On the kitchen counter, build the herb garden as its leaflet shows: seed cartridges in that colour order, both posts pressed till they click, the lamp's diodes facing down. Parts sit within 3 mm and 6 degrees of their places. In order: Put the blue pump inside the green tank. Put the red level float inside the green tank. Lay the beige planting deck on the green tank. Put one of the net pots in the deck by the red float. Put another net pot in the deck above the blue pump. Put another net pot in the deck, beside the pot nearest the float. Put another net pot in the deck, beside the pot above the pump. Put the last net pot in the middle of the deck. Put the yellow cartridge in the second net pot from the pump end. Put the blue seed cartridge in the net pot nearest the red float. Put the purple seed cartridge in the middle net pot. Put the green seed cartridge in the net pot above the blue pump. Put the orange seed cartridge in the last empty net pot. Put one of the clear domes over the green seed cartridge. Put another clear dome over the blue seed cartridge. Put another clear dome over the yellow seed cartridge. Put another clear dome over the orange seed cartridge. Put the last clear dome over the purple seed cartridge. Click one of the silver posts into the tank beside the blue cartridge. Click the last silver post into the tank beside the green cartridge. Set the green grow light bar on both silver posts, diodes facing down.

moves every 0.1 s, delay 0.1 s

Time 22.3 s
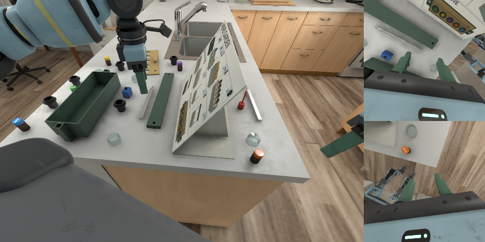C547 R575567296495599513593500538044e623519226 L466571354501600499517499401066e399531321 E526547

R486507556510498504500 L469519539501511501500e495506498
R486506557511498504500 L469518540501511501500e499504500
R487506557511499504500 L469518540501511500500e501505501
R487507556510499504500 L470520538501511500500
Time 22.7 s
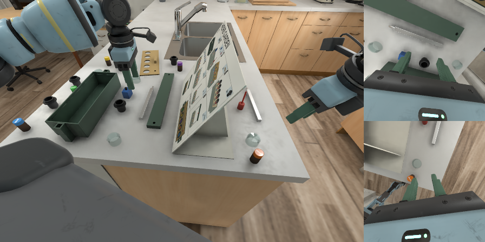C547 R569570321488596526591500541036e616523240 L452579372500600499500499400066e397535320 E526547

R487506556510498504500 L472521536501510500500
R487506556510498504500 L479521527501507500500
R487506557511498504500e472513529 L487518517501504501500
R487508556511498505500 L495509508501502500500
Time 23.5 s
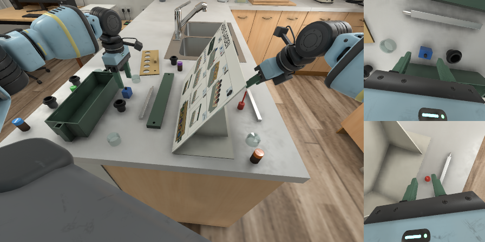C547 R557578366474583549589501546036e592537264 L439591388500600500484500401066e400539322 E526547

hold
hold
hold
L498506499
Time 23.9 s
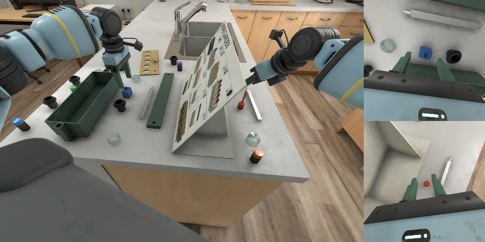C547 R556580369474582551589500545036e590538266 L439591388500600500484500401066e400539322 E526547

L496513497
L496519497
L498522499
L499522500
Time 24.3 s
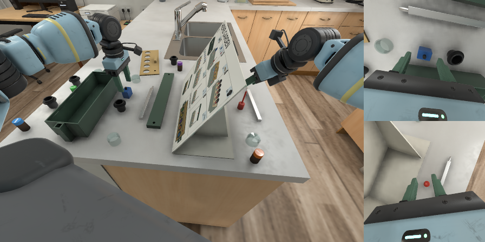C547 R556580369474582551589500545036e590538266 L438596387500600500484500401066e398541322 E526547

L500518500e500503500
L500510500
R500500500
hold
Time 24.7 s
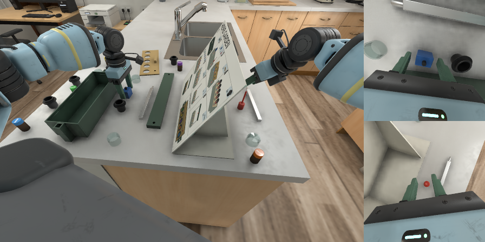C547 R557580369474582551589500545036e590538266 L437603387500600500484500401066e398543321 E526547

hold
hold
L500500500501500500460
L500500500501500500460
L500500500500500500460
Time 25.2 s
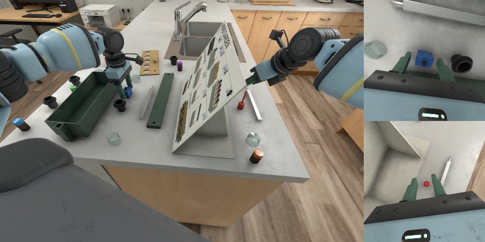C547 R557580369474582551589500545036e590538266 L437603387500600501484501401059e398543321 E526547

L500500500500500500460
L500500500500500500460
hold
L500495500
L500487500
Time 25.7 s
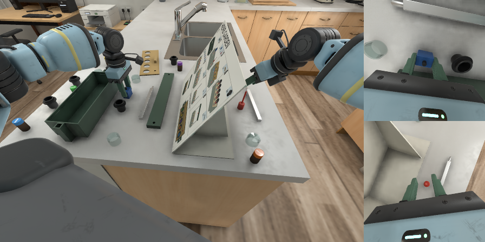C547 R556580369474582551589500545036e590538266 L437603387500600500484500401039e398543321 E526547

L500474500
L500461500
L497453500
R500500500 L493452502
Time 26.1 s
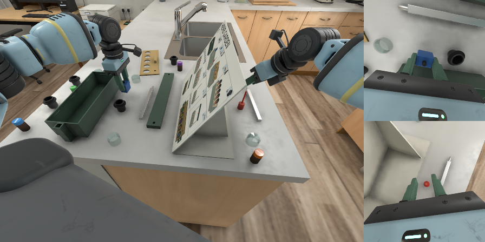C547 R556580369474582551589500545036e590538266 L437593387500600501484501401039e397540321 E526547

L483460505500499500500e501482499
L471471509500497500500
L463488512500497500500
L461510512500497500500
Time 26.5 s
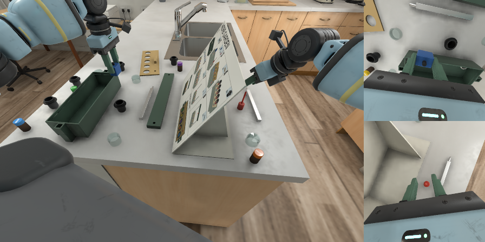C547 R557580370474582551589500545036e589539266 L430576390500600501486501401039e398533321 E526547

L469527510500497500500
L481539507
L492539504500499501500
L497530501
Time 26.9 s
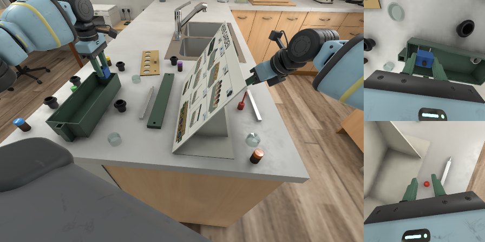C547 R557580370474582551589500545036e590539266 L417585394501600500489500401039e396538320 E526547

L500518500
hold
hold
hold
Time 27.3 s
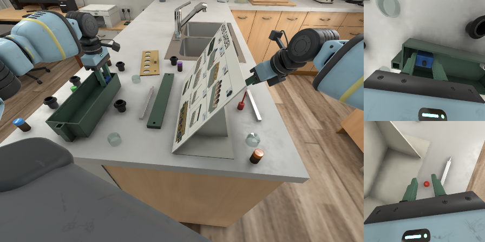C547 R557580370474582551589500545036e590539266 L416594394500600500490500401039e395541320 E526547

L500500500
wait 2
R499506499500499501500 L501509500501500499500
R498511498 L502518500502501498500
R499517498 L502518500
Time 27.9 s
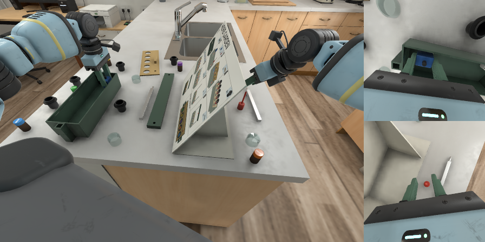C547 R556581370474582551589500546036e590539266 L417596394500600501490501401039e395542320 E526547

R499519498 L501511500e499500500
R500522499 L500511500
R500522501 L500514500
R499519502e500507500 L500514500
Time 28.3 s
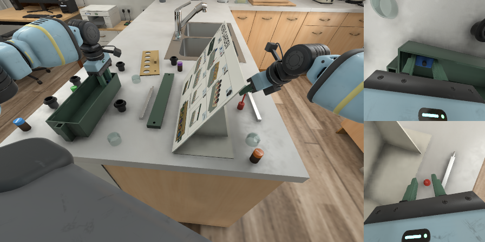C547 R556589369473582551589501546036e591544266 L417599395501600504489504401039e393542320 E526547

R499516502e500505500
R500510503e500503500
hold
hold
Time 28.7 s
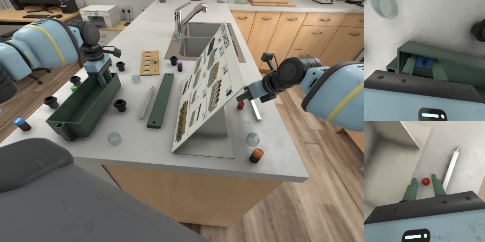C547 R556595369473582551589501546036e591546266 L417599394501600504489504401039e393542320 E526547

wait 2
R500501502
hold
L500511500
L500507500
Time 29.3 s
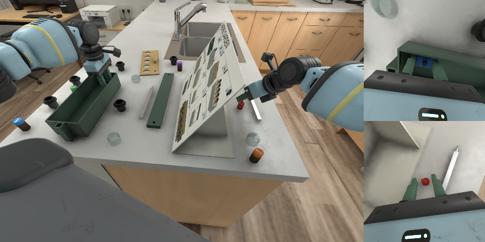C547 R556595369473582551589500546036e591546266 L417599394501600504489504401039e393542320 E526547

L500502500
L500497500
L500495500
hold
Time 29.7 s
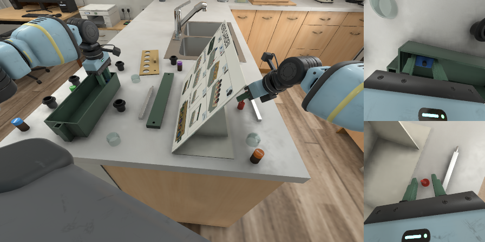C547 R556595368473582551589501546036e591546265 L417598393502600502489502401039e393542319 E526547

hold
hold
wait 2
L500500499498499501500
L499500498496498502500
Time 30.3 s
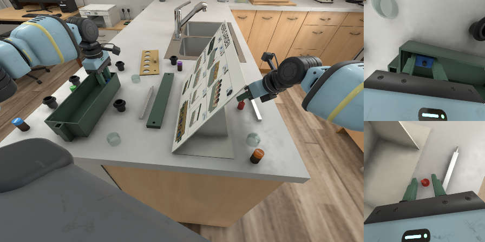C547 R556595368473582551589500546036e591546265 L417598394502600502489502401039e394542319 E526547

L500504498
L500508499
L499509500
L500508500
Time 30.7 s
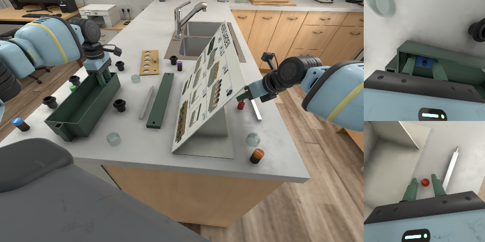C547 R556595368473582551589501546036e591546265 L416599393500600498491498400039e395542320 E526547

L500505500
L500502500
hold
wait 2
R500500500500500500464 L500502500500500500511
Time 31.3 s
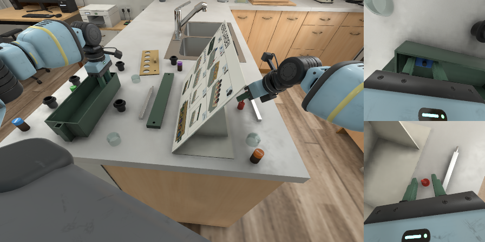C547 R556595368473582551589500546036e591546265 L416601393500600498491498400039e395543320 E526547

hold
hold
hold
hold
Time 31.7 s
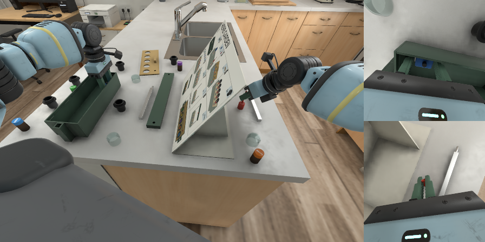C547 R556595368473582551589500546005e591546265 L416602393500600498491498400050e395543320 E526547

hold
R500495498 L500495500
R500486495 L500486500
R500478484 L501474500
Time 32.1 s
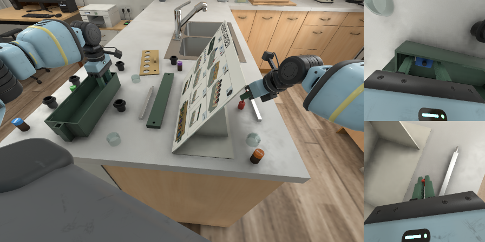C547 R556593368473582551589500546005e591545265 L416600393500600498491498400050e395543320 E526547

R500476467 L504462499
R501479455 L514460497500499500500e505483502
R501483449e538482466 L532469494500498501500e510485504
R501487447499500501500e534483465 L546482492500497501500e513491506
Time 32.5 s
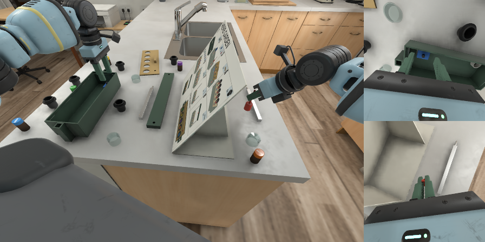C547 R556584353474582552589500546005e603539257 L421585392500600499492499400050e396537320 E526547

R501488447 L553492492500497500500e517495508
R500489446 L553498491500497500500
R500488446500500500500 L553500491500496500500
R501489447500501500500 L553501491500496499500
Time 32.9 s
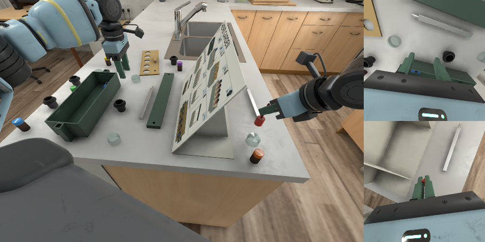C547 R557579330474581552589500545005e617533241 L444582389499600499497499400050e403535323 E526547

R501488447e518491464 L554501491500497499500
R501488447e517492462 L548502493500497500500
R501488447499500500500e515495462 L535505495500498500500
R501490452e512497465 L521506496
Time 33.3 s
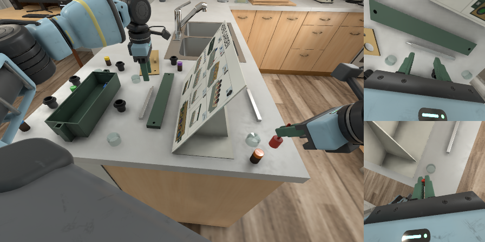C547 R558573307474581552590500544005e626529224 L465582385499600499502499400050e414535328 E526547

R500492463e508495472 L509502498501499499500
R499496477 L501501500
R500498490 L499500501500500500500
hold
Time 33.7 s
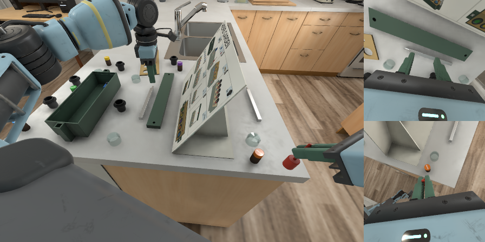C547 R558570293475582552590500544005e630528212 L469583385500600500503500400050e417535328 E526547

hold
hold
hold
B499502500
B497506499
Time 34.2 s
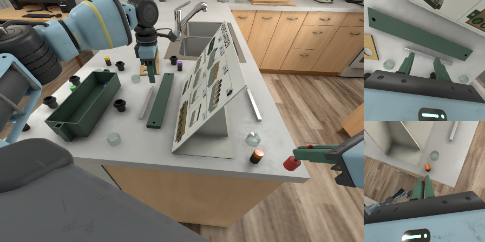C547 R558570293474582552590500544005e630528212 L469584385500600500503500400050e418536328 E526547

B496509499
R498499500 B495512499
B493514499
B492517498
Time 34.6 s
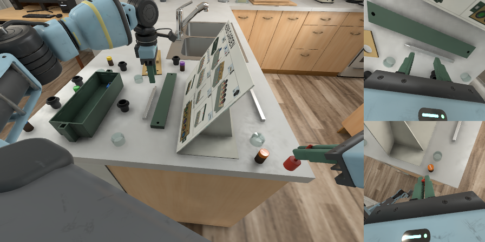C547 R558570293474582552590500544005e631528212 L469584385500600500503500400050e418535328 E526547

B491520497
B490522497
B488524497
B487527497
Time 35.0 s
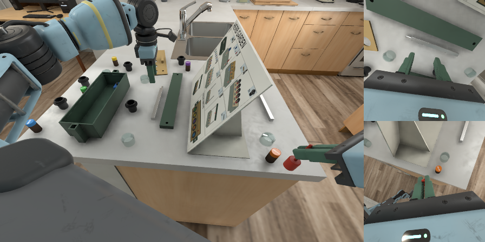C547 R558570293474582552590500544005e631528212 L469584385500600500503500400050e419535328 E526547

B486529497
B486531496
B485533496
B484534496
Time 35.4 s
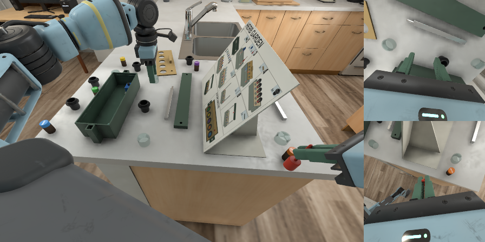C547 R558570293474582552590500544005e632528212 L469584385500600500503500400050e419536328 E526547

B483536496
B483537496
B482538495
B482538495
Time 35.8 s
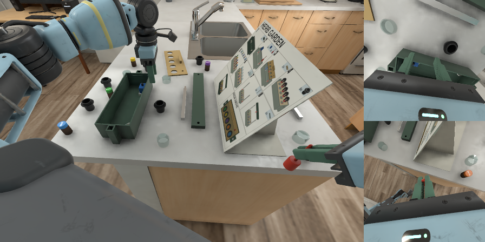C547 R558570293474582552590500544005e632528212 L469584385500600500503500400050e420536328 E526547

B482539495
B482539496
B481540496
B481539495
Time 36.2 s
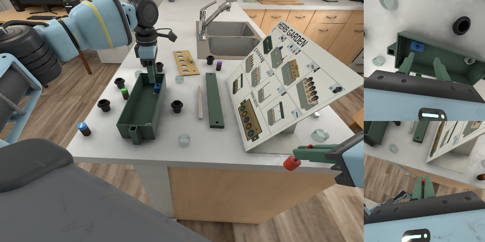C547 R558570293474582552590500544005e632528212 L469584385500600500503500400050e420535328 E526547

B482539495
B483538496
B483537496
B483536496
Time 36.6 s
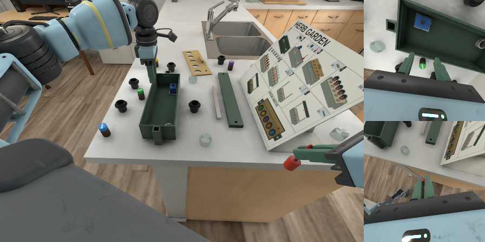C547 R558570293474582552590500544005e632528212 L469584385500600500503500400050e420535328 E526547

B483535496
B484533496
B485531496
B487530496
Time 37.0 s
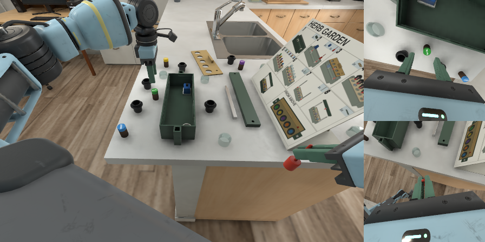C547 R558570293475582552590500544005e632528212 L469584385500600500503500400050e420536328 E526547

B488528497
B488525497
B489523497
B490520497
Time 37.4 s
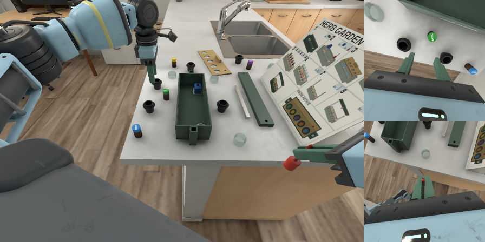C547 R558570293474582552590500544005e631528212 L469584385500600500503500400050e419535328 E526547

B492517498
B493515499
B494513499
B495509499
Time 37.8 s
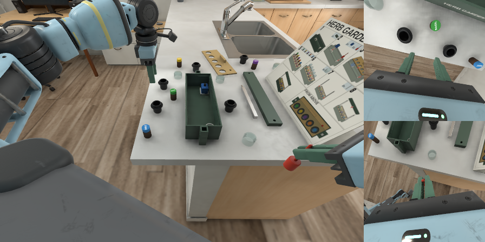C547 R558570293474582552590500544005e631528212 L469584385500600500503500400050e418535328 E526547

B497506499
hold
B500501499
B500502499
